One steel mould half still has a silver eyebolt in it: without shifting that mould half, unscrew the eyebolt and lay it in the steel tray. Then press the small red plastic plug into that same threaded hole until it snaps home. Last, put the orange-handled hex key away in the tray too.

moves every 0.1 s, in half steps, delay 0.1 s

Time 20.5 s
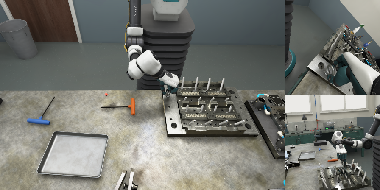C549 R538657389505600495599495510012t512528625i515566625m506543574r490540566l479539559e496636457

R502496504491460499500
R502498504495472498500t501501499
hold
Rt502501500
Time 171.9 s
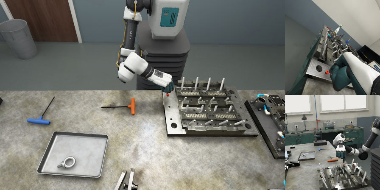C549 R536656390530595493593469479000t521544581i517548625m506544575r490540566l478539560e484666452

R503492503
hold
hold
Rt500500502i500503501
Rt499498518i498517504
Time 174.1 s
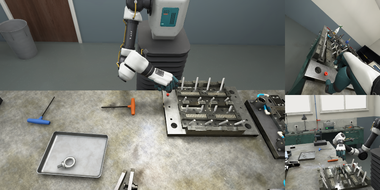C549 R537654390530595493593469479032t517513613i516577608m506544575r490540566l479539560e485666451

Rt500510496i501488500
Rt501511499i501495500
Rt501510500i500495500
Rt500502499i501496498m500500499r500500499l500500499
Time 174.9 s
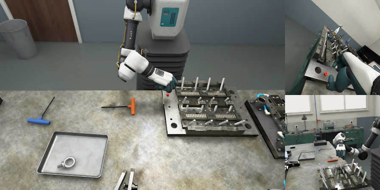C549 R537654390530595493593469479015t517524606i518565608m506544574r490540566l479539560e485666451

Rt501504500
Rt501510495i502489495m500500498r500500498l500501498
Rt500499500i500500501m500500499r500500499l500500499
Rt500499501i500502501m499500500l499500500
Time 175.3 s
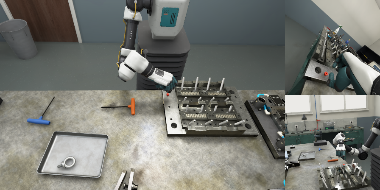C549 R537654390530595493593469479004t518532605i518559606m506544573r490540565l479539559e485666451

Rm500500501r500500501l500500501
hold
R501496502498500501500
R503496501496498502500
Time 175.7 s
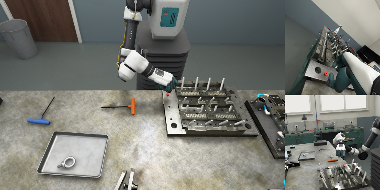C549 R537654390530595493593469479010t518529607i518564608m506543574r490540566l479539560e485666451

R503496501493492503500
R505498502489488505500
R505498502483484505500
R507500501481482506500
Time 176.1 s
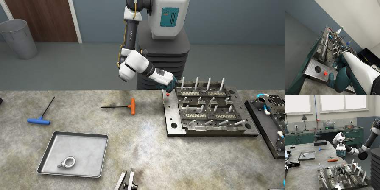C549 R537654390528595490594470485010t518529607i518565608m506543574r490540566l479539560e485665451

R507500501478478509500
R507502501476476510500
R507504501474474511500
R508508503474474511500
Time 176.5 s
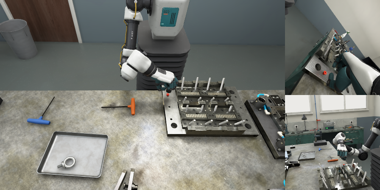C549 R538655389526595480597475503010t518529607i518565608m506543574r490540566l479539560e488665450

R507508501473474509500
R507508501473474509500
R505510502476474510500
R505512502478476509500
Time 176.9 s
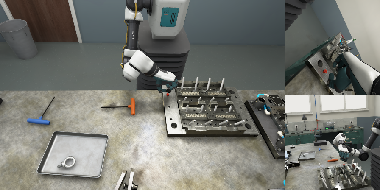C549 R539657389524592468596483523010t518529607i518565608m506543574r490540566l479539560e490666450

R505512502480480508500
R505512502483482507500
R505510502487486505500
R503508503491490504500
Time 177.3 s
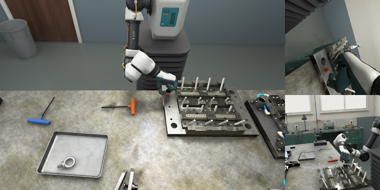C549 R539659388524588460592492538010t518529607i518565608m506543574r490540566l479539560e492667451

R503506501
R503504501
R503504501
hold
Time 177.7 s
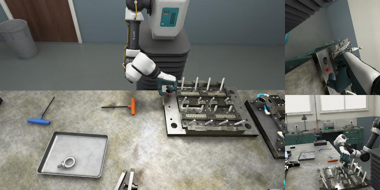C549 R539661388525587458591494541010t518529607i518565608m506543574r490540566l479539560e493667452

R501504502
R501508502
R501512502
R502510504
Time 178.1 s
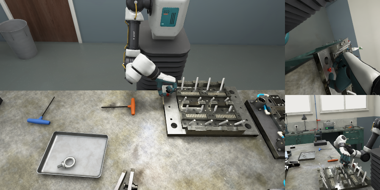C549 R539663388525587458591494541010t518529607i518565608m506543574r490540566l479539560e493667453

R503506503
hold
R503498501
hold
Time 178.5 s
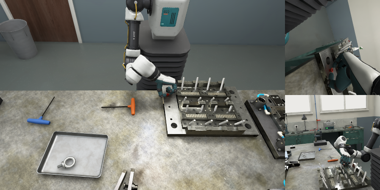C549 R539664388525587458591494541010t518529607i518565608m506543574r490540566l479539560e493668454

hold
R501496502495506509500
R503498503492510518500
R503496503492510516500
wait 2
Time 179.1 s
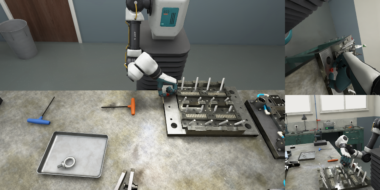C549 R539664388516587454593502536010t518529607i518565608m506543574r490540566l479539560e496669455

R501498502
hold
hold
hold
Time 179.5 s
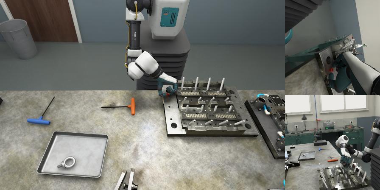C549 R539664388515587453593503536010t518529607i518565608m506543574r490540566l479539560e496669455

hold
R503498503
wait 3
R501496502
R501494502
hold
R503496501
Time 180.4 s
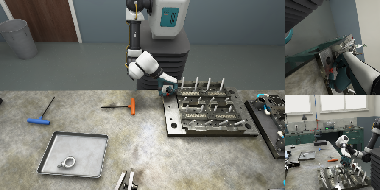C549 R539664388515587453593503536010t518529607i518565608m506543574r490540566l479539560e496669455

hold
hold
Rt500505500i500495500
hold
Ri501495500
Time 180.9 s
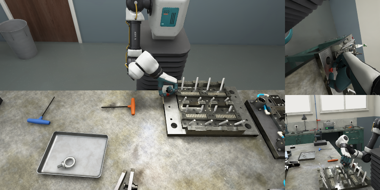C549 R539664388515587453593503536007t518531607i518562608m506543574r490540566l479539560e496669455

Ri501495500
Rt500498500i501495500
Rt500499499i500498499r500500499l500500499
Rt500500498i500499498m500500497r500500497l500500498
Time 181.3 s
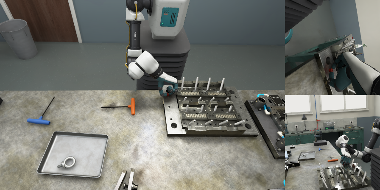C549 R539664388515587453593503536004t518532607i519558609m506543574r490540566l479539560e496669455

Rt500504498i500498498
Rm500500497r500500497l501500497
Rm500500497r500501498
Rt500501500r500501498
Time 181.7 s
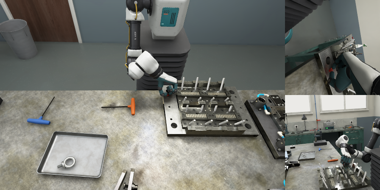C549 R539664388515587453593503536002t518534605i518558608m506544571r490540563l479539557e496669455

Rm500500498l500501499
Ri500497499
Rr500500499
hold
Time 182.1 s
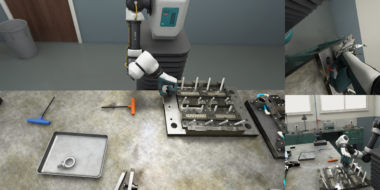C549 R539664388515587453593503536002t517534606i518558608m507544569r490541561l479540555e496669455

hold
R501496502503500497500
R501494502503500492500
R500494500505500487500
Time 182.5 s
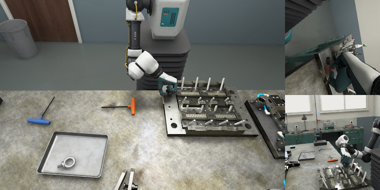C549 R539664388516587454593502536001t517534606i518557608m507544569r490541561l479540555e496669455

R500492500506500484500
R501494502508500482500
R501494502508500482500
R501498502505500487500
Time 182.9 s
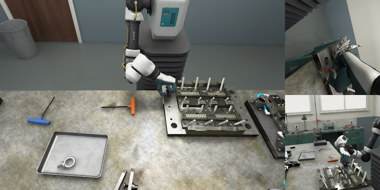C549 R539663388525587458593490536001t518534606i518557608m507544569r490541561l479540555e493668455

hold
R501498502
hold
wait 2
R501496502504500494500
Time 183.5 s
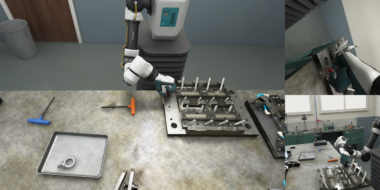C549 R539663388529587460592486536001t518534606i518557608m507544569r490541561l479540555e490668455

R501498502510500487500
R500498500512500482500
R502498499512500482500
R503498501513502484500
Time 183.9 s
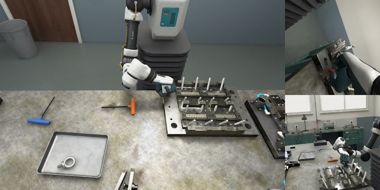C549 R539663388536586464591476535001t518534606i518557608m507544569r490541561l479540555e489668455

R503500501512502486500
hold
hold
hold
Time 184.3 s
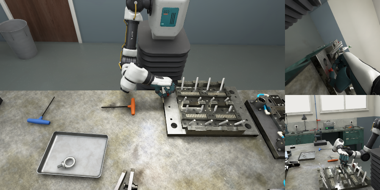C549 R540663388542585470589467532001t518534606i518557608m507544569r490541561l479540555e487668456

R501498502
hold
R501500502
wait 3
R503498501
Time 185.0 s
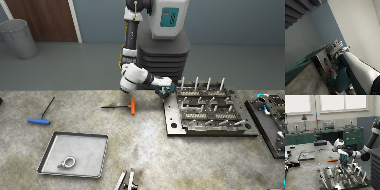C549 R540664388542585469589467532001t518534606i518557608m507544569r490541561l479540555e487668456

R504498500
hold
R504496500
hold
